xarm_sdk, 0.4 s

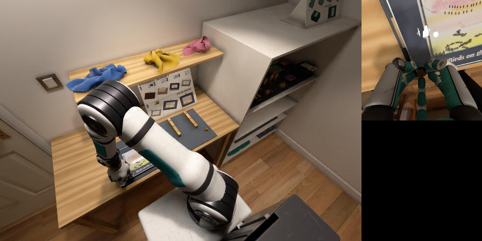R 439 243 47, 0 0 -100, -94 -33 0, 30, tips 0 -23 147, 21 -7 146, 13 19 146, -13 18 146, -22 -7 147. Base. Head -32 50. Camera 8 148 910, 54 -34 -77, -53 -85 0
arm.set_servo_cartesian([439.2, 243.4, 46.6, 179.8, -0.2, -70.8])
arm.set_gripper_position(159)
arm.move_thumb(0.0, -22.7, 146.5)
arm.move_index(21.3, -7.1, 146.2)
arm.move_middle(13.4, 18.7, 146.4)
arm.move_ring(-13.3, 18.3, 146.4)
arm.move_little(-21.9, -7.2, 146.6)
base.move(0.0, 0.0, 0.0)
head.move(-32.0, 50.1)

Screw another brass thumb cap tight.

arm.set_servo_cartesian([438.6, 243.1, 47.7, 179.7, -0.3, -73.9])
arm.set_gripper_position(80)
arm.move_thumb(0.0, -14.4, 146.6)
arm.move_index(15.2, -5.0, 146.3)
arm.move_middle(8.9, 12.6, 146.6)
arm.move_ring(-8.6, 12.1, 146.5)
arm.move_little(-14.0, -4.2, 146.8)
base.move(-0.1, -0.1, 0.0)
head.move(-31.9, 50.1)
